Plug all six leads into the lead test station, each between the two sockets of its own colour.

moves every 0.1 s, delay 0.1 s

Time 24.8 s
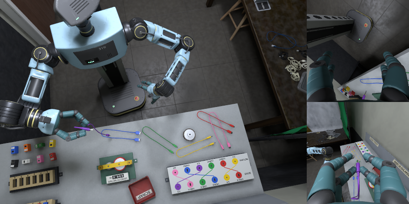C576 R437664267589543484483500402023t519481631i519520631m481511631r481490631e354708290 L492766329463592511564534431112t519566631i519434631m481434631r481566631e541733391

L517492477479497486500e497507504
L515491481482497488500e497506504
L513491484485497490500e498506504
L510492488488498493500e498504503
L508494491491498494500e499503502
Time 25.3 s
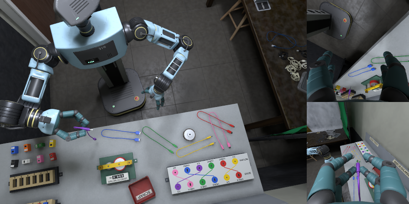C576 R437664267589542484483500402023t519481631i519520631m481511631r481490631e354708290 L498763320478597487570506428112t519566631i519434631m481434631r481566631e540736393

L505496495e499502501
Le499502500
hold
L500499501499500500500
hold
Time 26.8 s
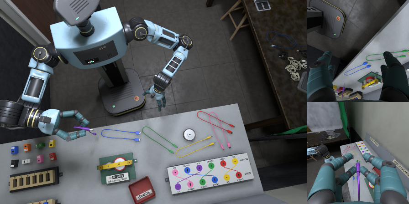C576 R437664267589542484483500402023t519481631i519520631m481511631r481490631e354708290 L500762319481597482570500429112t519566631i519434631m481434631r481566631e540736394

hold
hold
hold
hold
hold
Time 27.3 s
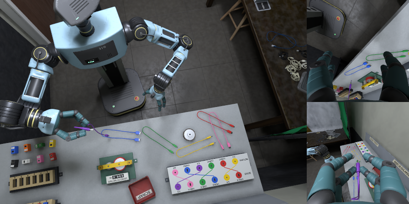C576 R437664267589542484483500402023t519481631i519520631m481511631r481490631e354708290 L500762319481597482570500429112t519566631i519434631m481434631r481566631e540736394

hold
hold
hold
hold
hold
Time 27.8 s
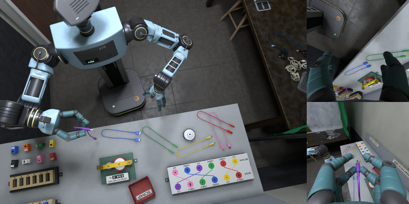C576 R437664267589542484483500402023t519481631i519520631m481511631r481490631e354708290 L500762319481597482570500429112t519566631i519434631m481434631r481566631e540736394

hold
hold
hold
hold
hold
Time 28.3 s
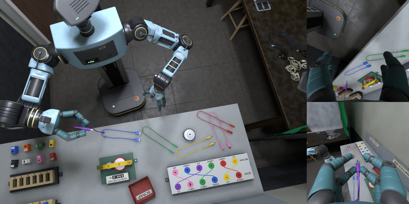C576 R437664267589542484483500402023t519481631i519520631m481511631r481490631e354708290 L500762319481597482570500429112t519566631i519434631m481434631r481566631e540736394

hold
R509500504500495500500 L489500493500497503500t500493500i500507500m500507500r500493500
R520500507500490500500 L477500485501493506500t500488500i500512500m500512500r500488500
R535500511500483500500 L462500474501490507500t500488500i500512500m500512500r500488500
R545499514500478500500 L450500467502489507500t500489500i500511500m500511500r500489500e479517449
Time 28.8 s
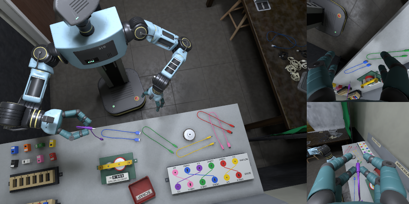C576 R442664268590543492491500400023t519481631i519520631m481511631r481490631e359707289 L494762315478596481574504433095t519555631i519444631m481444631r481556631e537739388

R550499515499476499500 L441499461502489505500t500489500i500511500m500511500r500489500e475512439
R548499515499477499500 L436498459502490502500t500489500i500511500m500511500r500489500e470506434
R542499514499480499500 L434497456501491499500t500489500i500511500m500511500r500489500e467496431
R533499512500484500500 L435497455500492496500t500489500i500511500m500511500r500489500e461491432
R521499509500489500500 L439498455499493494500t500489500i500511500m500511500r500489500
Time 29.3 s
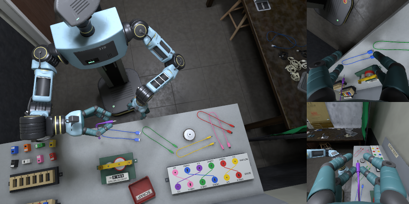C576 R460664274588543519521500402023t519481631i519520631m481511631r481490631e375703289 L470762298478596482582508444064t519539631i519459631m481459631r481541631e526741363

L445498457498494493500t500488500i500511500m500511500r500489500
R503500503 L454498462497495494500t500489500i500512500m500512500r500488500
R500500502500500499500 L465498469497496495500t500494500i500511500m500511500r500489500
L479498480t500496500i500506500m500506500r500494500
L490499490t500496499i500504499m500504499r500496499
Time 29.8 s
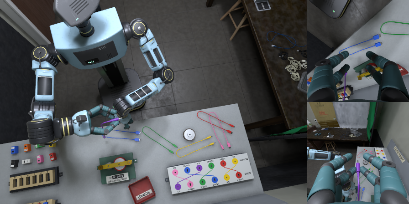C576 R462664275588542523526500403023t519481631i519520631m481511631r481490631e377702289 L453761283487597479586500449036t519526631i519474632m481474632r481526632e511737345

Lt500491498i500512497m500512497r500488497
Lt500499500i500502500m500502500r500498500
hold
Lt500504501i500496501m500496501r500504501
hold
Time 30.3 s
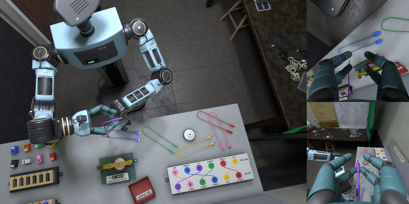C576 R463664275588542523525500403023t519481631i519520631m481511631r481490631e377702289 L453761282487597478586500450030t519523631i519477631m481477631r481523631e510737345

hold
hold
hold
hold
hold
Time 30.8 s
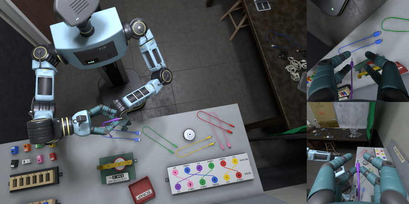C576 R463664275588542523525500403023t519481631i519520631m481511631r481490631e377702289 L453761282487597478586500450032t519524631i519476631m481476631r481524631e510737345

hold
hold
hold
hold
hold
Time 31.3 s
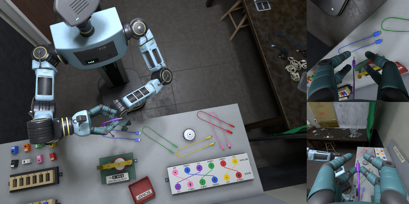C576 R463664275588542523525500403023t519481631i519520631m481511631r481490631e377702289 L453761282487597478586500450032t519524631i519476631m481476631r481524631e510737345

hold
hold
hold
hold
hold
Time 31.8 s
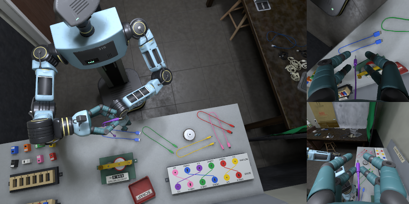C576 R463664275588542523525500403023t519481631i519520631m481511631r481490631e377702289 L453761282487597478586500450032t519524631i519476631m481476631r481524631e510737345

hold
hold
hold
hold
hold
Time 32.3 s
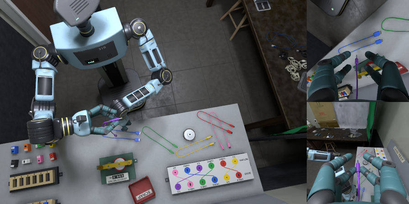C576 R463664275588542523525500403023t519481631i519520631m481511631r481490631e377702289 L453761282487597478586500450032t519524631i519476631m481476631r481524631e510737345

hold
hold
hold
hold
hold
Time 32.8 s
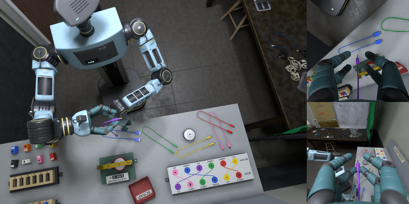C576 R463664275588542523525500403023t519481631i519520631m481511631r481490631e377702289 L453761282487597478586500450032t519524631i519476631m481476631r481524631e510737345

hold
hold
L498505494500511500500
L497511487500522500500
L495516481500531500500
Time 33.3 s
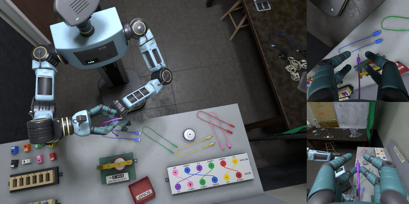C576 R463664275588542523525500403023t519481631i519520631m481511631r481490631e377702289 L452763281486597480582500442032t519524631i519476631m481476631r481524631e509736344

L495517478499534500500
L495518478499535500500
L494518478499536501500
L493518477499536501500
L493517478499534500500
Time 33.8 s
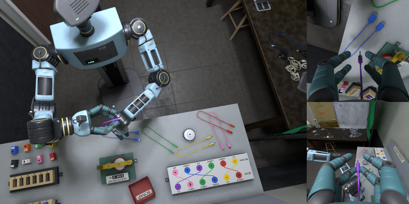C576 R463664275588542523525500403023t519481631i519520631m481511631r481490631e377702289 L450770272477597489546501411032t519524631i519476631m481476631r481524631e504733340

L495512484499525500500
hold
hold
hold
hold
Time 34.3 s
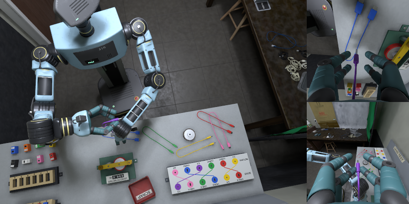C576 R462664275588542523525500403023t519481631i519520631m481511631r481490631e377702289 L448773268475597494526500403032t519524631i519476631m481476631r481524631e500731337

hold
L505505505
L508509508
L509509508
hold
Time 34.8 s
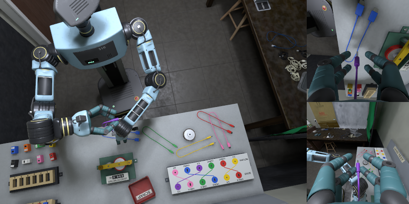C576 R462664275588542523525500403023t519481631i519520631m481511631r481490631e377702289 L450775269475597493526500403032t519524631i519476631m481476631r481524631e502732339

hold
hold
hold
L501499501t500495500i500505500m500505500r500495500
L502499502
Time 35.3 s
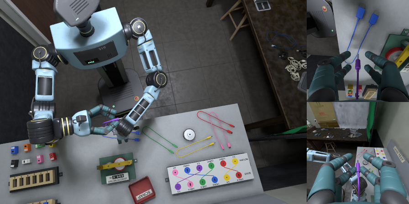C576 R462664275588542523525500403023t519481631i519520631m481511631r481490631e377702289 L451776270475597493526500403030t519523631i519477631m481477631r481523631e503733339

Lt500495500i500505500m500505500r500495500
Lt500496499i500506499m500506499r500494499
Lt500490496i500515494m500515494r500485494
Lt500499500i500501500m500501500r500499500
L500499501t500502501
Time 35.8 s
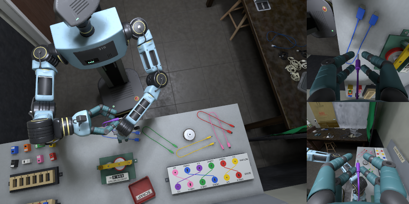C576 R462664275588542523525500403023t519481631i519520631m481511631r481490631e377702289 L451776270475597493526500403008t519513629i519489628m481487629r481513629e503733339

Lm500495502r500505502
Lr500503501
Lm500499500
hold
Lt500495500i500505500m500505500r500495500
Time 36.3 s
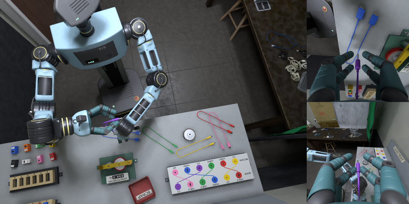C576 R462664275588542523525500403023t519481631i519520631m481511631r481490631e377702289 L451776270475597493526500403018t519517631i519483631m481482631r481518631e503733339

hold
Lt500495500r500495500
Lt500495500i500505500m500505500r500495500
Lt500495500i500505500m500501500r500499500
Lt500495500i500505500
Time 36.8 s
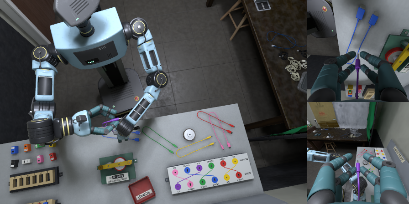C576 R462664275588542523525500403023t519481631i519520631m481511631r481490631e377702289 L451776270475597493526500403004t519510631i519490631m481486632r481514632e503733339

Lt500495500i500505500m500500499r500500499
Lt500496500i500505500
Lt500493496i500512494m500515494r500485494
Lt500489494i500518490m500521491r500479491
Lt500496497i500507495m500511496r500489496
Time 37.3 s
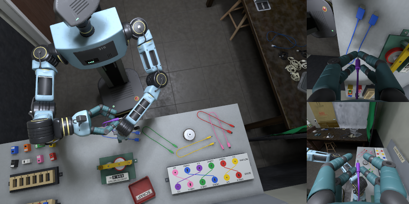C576 R462664275588542523525500403023t519481631i519520631m481511631r481490631e377702289 L451776270475597493526500403000t519506630i519494631m481488631r481512631e503733339

Lt500500499i500501498m500505498r500495498
Li500501499
hold
Lm500506498r500494498
Lt500514501i500487501m500517492r500484492
Lr500483492
Lt500511501
hold
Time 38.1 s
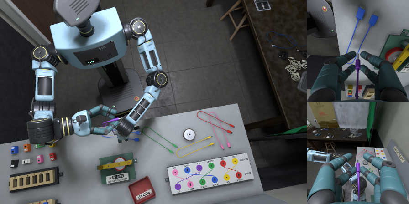C576 R462664275588542523525500403023t519481631i519520631m481511631r481490631e377702289 L451776270475597493526500403019t519518631i519484631m481488631r481512630e503733339

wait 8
L501499502
hold
hold
hold
R499500503497499500500 L503495504499501500500
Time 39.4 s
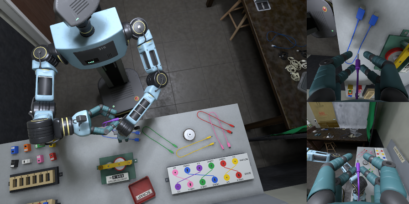C576 R462664275588542523525500403023t519481631i519520631m481511631r481490631e377702289 L452776270475597493526500403024t519520631i519480631m481488631r481512630e503733339

R498501503494499501500 L506490508498501500500
R497503505490498501500 L511485515497502499500
R495506507486497501500 L517482523497504499500
R493512509480494502500 L527480534496505499500
R490519510474492502500 L536479545496507499500
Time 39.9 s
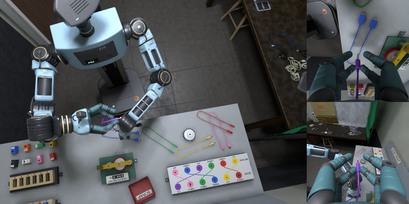C576 R461666276587546520529487405023t519481631i519520631m481511631r481490631e376703289 L456770276476597490522496403024t519520631i519480631m481488631r481512630e511733344

R488526512469490503500 L544480555498508499500e549505542
R486533514465488504500 L549481562500509500500
R484538514464487506500 L551483563502508502500
R483541514464485507500 L549485561504508503500
R482543513465483508500 L542487553505506504500
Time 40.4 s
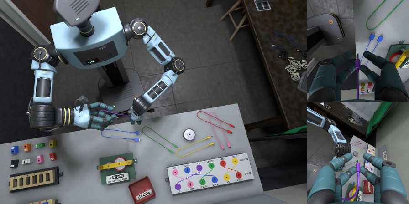C576 R456679280582557509544449426023t519481631i519520631m481511631r481490631e368710289 L475763298474596491512494401024t519520631i519480631m481488631r481512630e531734363

R482544512466482509500 L533489542506505504500
R481546511466481510500 L521493527
R480547511467479511500
R479547510469478512500 L503498506502501501500
R479547510470476512500 L500499502
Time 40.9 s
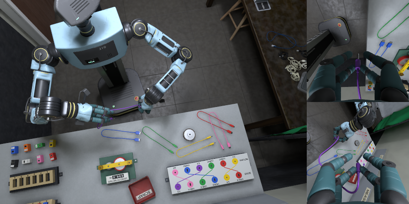C576 R448698284572569499565431469023t519481631i519520631m481511631r481490631e359718291 L483761309470595497508499400024t519520631i519480631m481488630r481512630e537732373

R479547509472475513500
R479547509472474513500
R479547508474473513500
R478546507475472514500
R478546506476471514500
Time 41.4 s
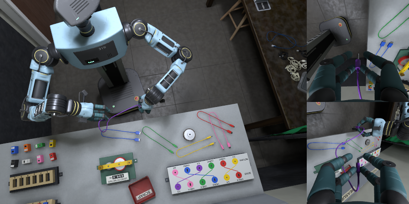C576 R440717287561579494578441520023t519481631i519520631m481511631r481490631e350724294 L483760309470595498508500400024t519520631i519480631m481488630r481512630e537732373

R478545506478470514500
R479544505479469514500
R479543504481468514500
R480542503482467514500
R480541503484466514500
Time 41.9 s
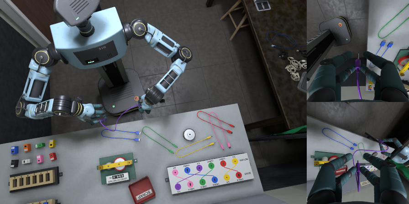C576 R432735289548587493568467566023t519481631i519520631m481511631r481490631e341728298 L483760309470595498508500400024t519520631i519480631m481488630r481512630e537732373

R481540502485465513500
R481538502486464513500
R482537501488464512500
R483535501490463511500
R485532500492464510500
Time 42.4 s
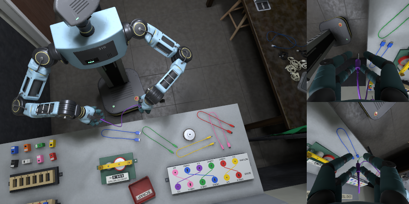C576 R424750289535594497532491594023t519481631i519520631m481511631r481490631e336729302 L483760309470595498508500400024t519520631i519480631m481488630r481512630e537732373

R487529500493466509500
R489523500494471508500
R492518500496477506500
R495511500497485504500
hold
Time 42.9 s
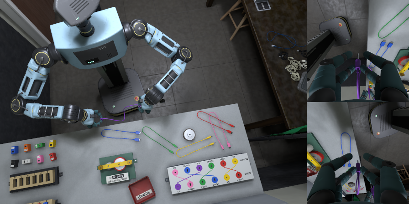C576 R420760289526597502494500600023t519481631i519520631m481511631r481490631e335730303 L483760309470595498508500400024t519520631i519480631m481488630r481512630e537732373

hold
R499500501
hold
hold
hold
B502501500
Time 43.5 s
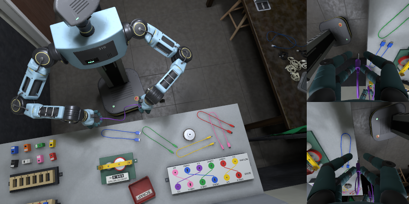C576 R420760289525597502492500600023t519481631i519520631m481511631r481490631e335730303 L483760309470595498508500400024t519520631i519480631m481488630r481512630e537732373

B507505501
B516510502
B525516504
B533520505
B540525506
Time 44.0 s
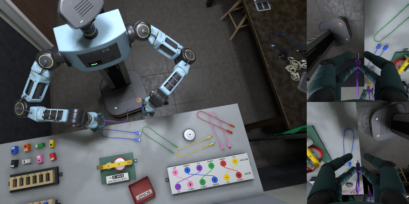C576 R429760282525597502491500600023t519481631i519520631m481511631r481490631e345730295 L493760303470595497509500400024t519520631i519480631m481488630r481512630e546732367

B546529507
B551532507
B555534508
B557536508
B558537509
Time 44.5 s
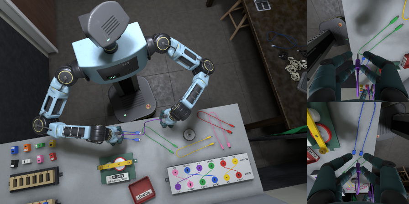C576 R458760262525597503488500599023t519481631i519520631m481511631r481490631e372730274 L521760285470595497512500401024t519520631i519480631m481488630r481512630e572732351

B559537509
B557536508
B554534508
B550532507
B545528507
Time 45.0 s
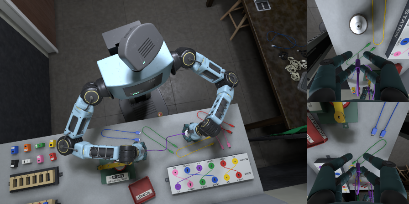C576 R489760243525597503485500599023t519481631i519520631m481511631r481490631e403730251 L552761267470595496515500401024t519520631i519480631m481488630r481512630e601732335

B539524505
B532520505
B524515504
B515510502
B507504501
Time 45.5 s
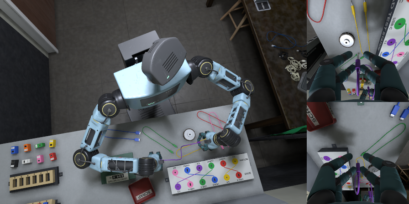C576 R506760232524597504484500599023t519481631i519520631m481511631r481490631e420730240 L568761258470595495516500401024t519520631i519480631m481488630r481512630e616732327

hold
hold
hold
hold
hold
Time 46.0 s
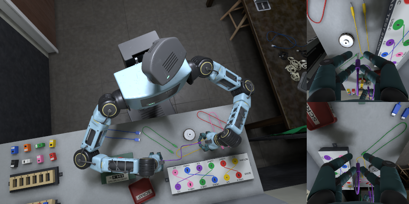C576 R506760232525597504484500599023t519481631i519520631m481511631r481490631e420730240 L568760258470595495516500401024t519520631i519480631m481488630r481512630e616732326

hold
hold
hold
R505498490500500499500 L491501492
R513497478501500498500 L482503482500500501500
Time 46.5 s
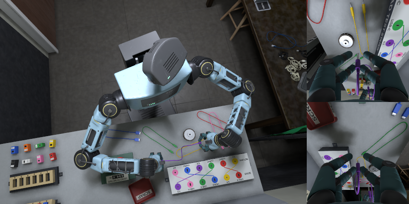C576 R506760232525597504484500599023t519481631i519520631m481511631r481490631e420730239 L567760258470595495516500401024t519520631i519480631m481488630r481512630e616732326

R523499461 L472505471
R529503450502501498500 L466506465
R534510442501501498500 L466505466
R535517439 L470504471499500499500
R535525440498500500500 L480501482
